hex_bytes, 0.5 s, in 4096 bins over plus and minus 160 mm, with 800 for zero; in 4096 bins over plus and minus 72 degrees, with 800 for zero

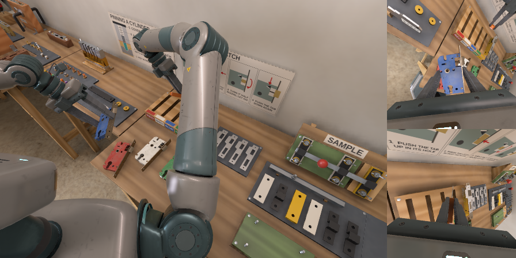R -50 574 659, 53 82 -22, 50 -51 -70, 15. L -339 538 478, 51 86 5, 85 -51 8, 69. Base. Camera 1537, -1 78 63, 100 1 0

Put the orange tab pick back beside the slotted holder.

A2C6BDA997598ECC10FF48008008008008008008AF800800800
